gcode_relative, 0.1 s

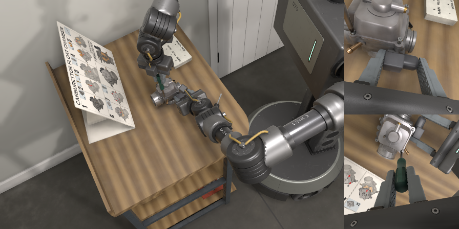R 595 -86 983, 0 -1 -100, -80 60 0, 18. L 523 -86 834, 20 -79 -58, -97 -24 0, 50. Base. Camera 623 654 1989, -3 -50 -86, -96 26 -12

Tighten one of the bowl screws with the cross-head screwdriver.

T1 G91 G1 X-0.1 Y-0.4 Z0.0 A0.1 B-0.1 C-3.2 S1.5
T2 G91 G1 X0.0 Y0.0 Z0.0 A0.0 B0.0 C0.0 S40.9
